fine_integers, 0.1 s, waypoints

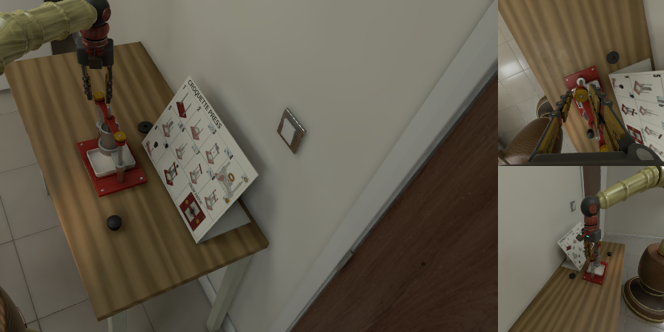R 620 348 1011, 0 0 -100, 88 -47 0, 37. Base. Camera 203 -582 1944, 52 40 -75, 77 -61 20
62001,34764,101141,-26893,-16210,-90,3748,0,0,0

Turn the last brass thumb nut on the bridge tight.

61995,34768,101103,-20012,-24169,-47,3751,0,0,1
